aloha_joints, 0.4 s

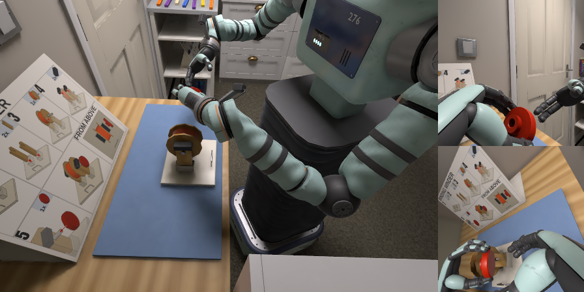R joints -5 48 -5 136 82 -55 122, 365 -161 174, 18 98 -1, 70 -14 -70, 66, tips 13 0 105, 20 79 106, 5 80 105. L joints 30 12 -29 105 79 -64 35, 408 -95 162, -27 -74 -61, -77 55 -32, 44, tips 13 -10 105, 20 -67 105, 5 -67 105. Torso joints 310. Base. Camera 540 410 548, -26 -61 -75, -93 36 4
[0.528, 0.214, -0.507, 1.839, 1.385, -1.111, 0.610, 0.55, 0.013, -0.010, 0.105, 0.020, -0.067, 0.105, 0.005, -0.067, 0.105, -0.093, 0.830, -0.094, 2.371, 1.435, -0.953, 2.131, 0.82, 0.013, 0.000, 0.105, 0.020, 0.079, 0.106, 0.005, 0.080, 0.105, 0.310, 0.000, 0.000, 0.000]

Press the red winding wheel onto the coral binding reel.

[0.527, 0.210, -0.505, 1.840, 1.380, -1.115, 0.612, 0.36, 0.015, -0.041, 0.096, 0.018, -0.050, 0.102, 0.005, -0.051, 0.100, -0.106, 0.799, -0.104, 2.335, 1.474, -0.907, 2.079, 0.83, 0.013, 0.000, 0.105, 0.020, 0.079, 0.106, 0.005, 0.080, 0.105, 0.309, 0.000, 0.000, 0.000]
